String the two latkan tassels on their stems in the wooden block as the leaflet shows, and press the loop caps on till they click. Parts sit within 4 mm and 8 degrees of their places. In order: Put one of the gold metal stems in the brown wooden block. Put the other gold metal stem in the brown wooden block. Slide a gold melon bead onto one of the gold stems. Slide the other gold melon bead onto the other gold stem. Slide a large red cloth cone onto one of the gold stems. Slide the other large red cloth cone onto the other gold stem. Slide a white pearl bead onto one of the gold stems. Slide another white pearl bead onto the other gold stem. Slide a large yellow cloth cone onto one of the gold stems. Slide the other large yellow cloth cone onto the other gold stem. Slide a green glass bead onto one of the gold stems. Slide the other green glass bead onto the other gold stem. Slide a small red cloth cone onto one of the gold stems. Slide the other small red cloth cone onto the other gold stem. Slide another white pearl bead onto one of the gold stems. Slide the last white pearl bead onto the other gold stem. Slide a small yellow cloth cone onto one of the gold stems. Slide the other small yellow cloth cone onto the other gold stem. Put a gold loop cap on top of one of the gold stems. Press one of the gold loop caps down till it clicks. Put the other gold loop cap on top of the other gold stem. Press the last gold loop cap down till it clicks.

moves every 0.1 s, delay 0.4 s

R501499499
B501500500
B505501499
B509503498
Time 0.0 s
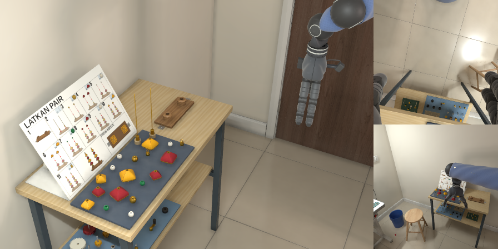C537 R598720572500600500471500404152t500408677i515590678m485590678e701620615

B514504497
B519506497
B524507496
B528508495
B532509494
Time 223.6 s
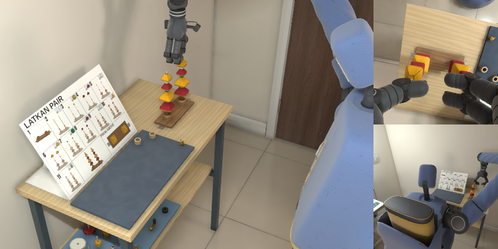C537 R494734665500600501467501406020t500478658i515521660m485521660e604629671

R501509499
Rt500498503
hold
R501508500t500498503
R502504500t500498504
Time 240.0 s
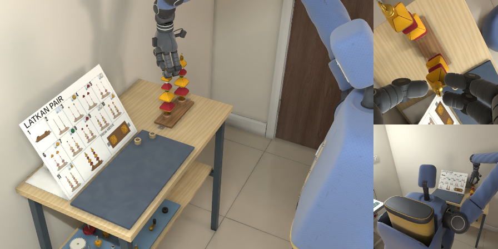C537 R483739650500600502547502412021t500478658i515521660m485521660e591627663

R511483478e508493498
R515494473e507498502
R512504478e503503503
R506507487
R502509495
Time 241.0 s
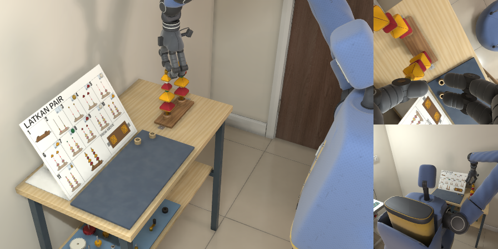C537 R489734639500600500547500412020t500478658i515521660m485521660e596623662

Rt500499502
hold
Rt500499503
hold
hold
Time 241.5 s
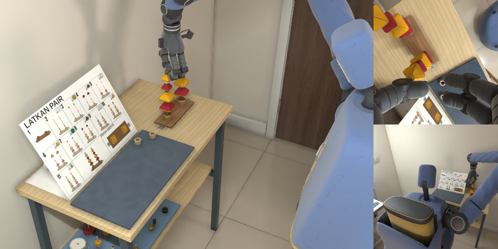C537 R489734639499600502547502412019t500479657i515521660m485521660e596624663

R501504499t500499503
R501498499
R500490500
R498484504
R493485514t500500499e497497496
R488493523e491501497
R487503523t500501498e489506501
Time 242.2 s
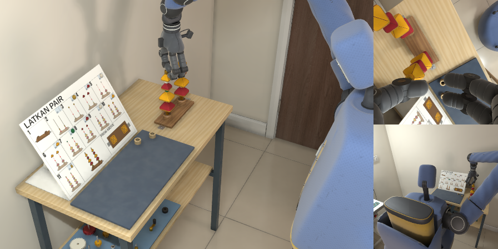C537 R489734639499600502547502412021t500478660i515521660m485521660e596624662

R490510517e489509504
R496516507e492510506
R499518501
R501516498
R501511499e496514511
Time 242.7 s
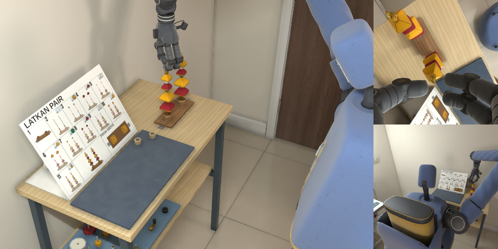C537 R484731648500600499547499412020t500478659i515521660m485521660e594623661

R501505498e497512509
hold
R500499498
Rt500504500i500496500m500496500
hold
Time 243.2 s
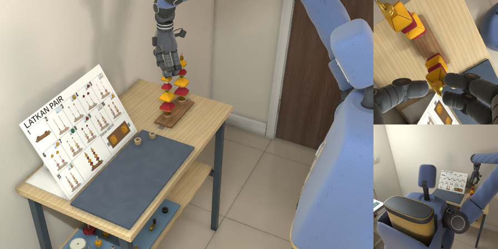C537 R483739650500600500547500412020t500478658i515521660m485521660e592628665

Rt500504500i500495500m500496500
Rt500503500i500495500m500496500
Rt500503500i500495500m500496500
Rt500503500i500495500m500496500
Rt500504500i500495500m500496500
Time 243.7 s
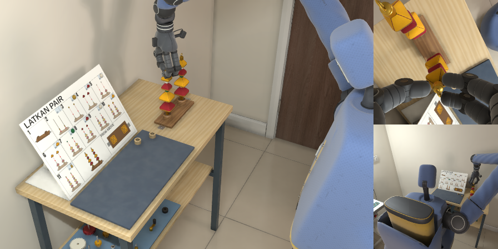C537 R483740650500600500547500412013t500482658i515517660m485518660e592629665

Rt500504500i500495500m500496500
Rt500499500i500495500m500499500
Rt500500499i500500499
Rt500501498i500500499m500499499
Rt500503499i500499499m500498499
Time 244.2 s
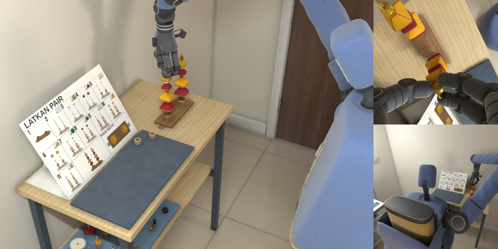C537 R483740650500600500547500412004t500486659i515511660m485513660e592629666

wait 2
R501497499
R501496499
R500496499i500499499
R500496498
hold
Rt500502499
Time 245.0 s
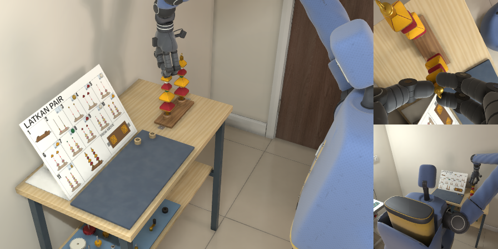C537 R483740650500600500547500412002t500486659i515509660m485512660e592629666

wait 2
R501499499i500498499
R501500499
R500501499
R500501498
Rt500500499i500501500m500501500
Rt500495500i500507500m500505500
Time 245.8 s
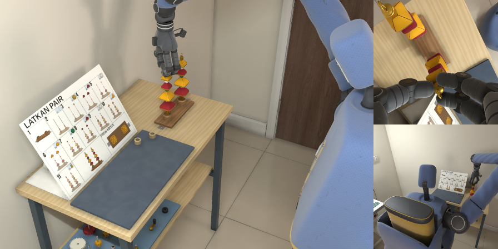C537 R483739650500600500547500412001t500487659i515510660m485512660e592629665

Rt500492500i500510500m500508500
Ri500510500m500508500
Ri500508500m500506500
Rt500498500
Ri500501500m500501500
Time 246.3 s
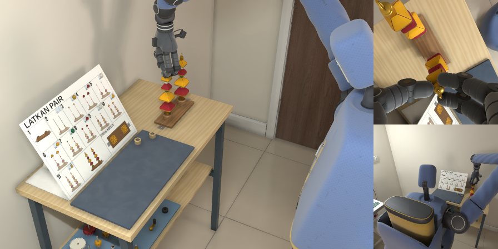C537 R483740649500600500547500412004t500485658i515511660m485513660e592629666

Ri500499500m500499500
hold
hold
hold
hold
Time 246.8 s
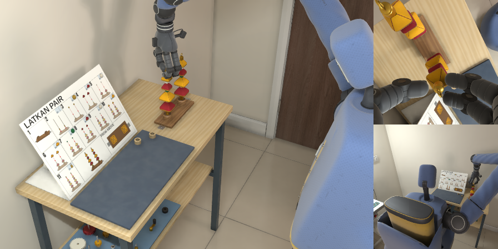C537 R483740650500600500547500412021t500478658i515522660m485522660e592630666

R501493499t500491500i500508500m500509500
R501486499t500488501i500512500m500512500
R501475498i500510500
R503466497
R514462492e515483491
R528466485t500500499e525482496
R540475480e532487503
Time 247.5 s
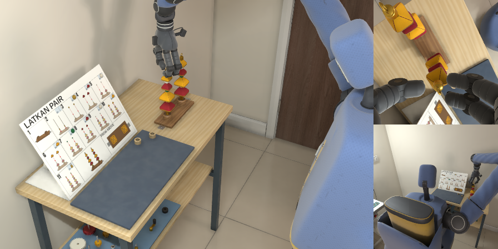C537 R483737650500600500547500412034t500471659i515527660m485527660e592629665

R544482477e534492508
R540487478e531495508
R534489481e526497506
R525493486e517499504
R515495491
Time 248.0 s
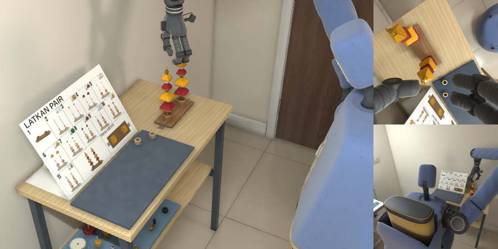C537 R494721644499600500547501412044t500466659i515532660m485532660e604620663

R507497495
hold
hold
hold
hold
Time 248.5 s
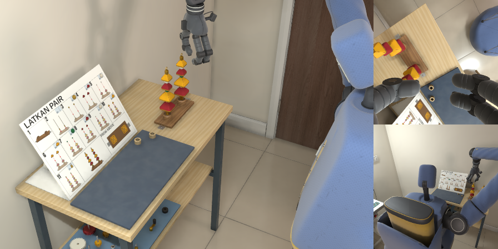C537 R509717636499600500547501412044t500466658i515532660m485532660e617618665

hold
hold
hold
hold
hold
